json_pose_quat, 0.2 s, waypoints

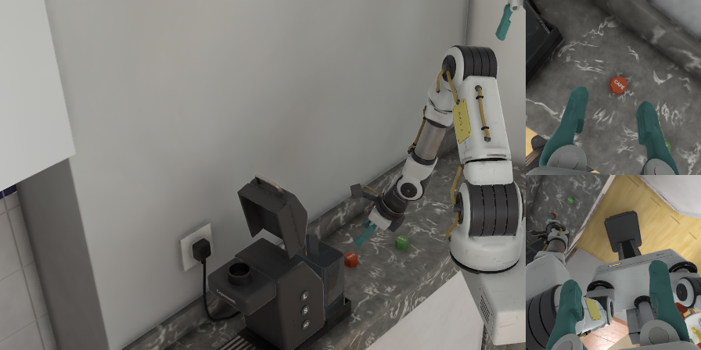R 339 45 607, 0 0 -100, 0 -100 0, 72. L 385 346 113, 25 49 -83, 87 -49 -3, 52. Camera -1199 661 1353, 83 -5 -55, -9 -99 -6
{"right": {"position": [0.339, 0.045, 0.607], "rotation": [0.000, 1.000, -0.001, 0.000], "gripper": 0.072}, "left": {"position": [0.385, 0.346, 0.113], "rotation": [0.156, -0.827, -0.482, -0.242], "gripper": 0.052}}

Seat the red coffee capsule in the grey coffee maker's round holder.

{"left": {"position": [0.392, 0.350, 0.090], "rotation": [0.143, -0.845, -0.442, -0.264]}}
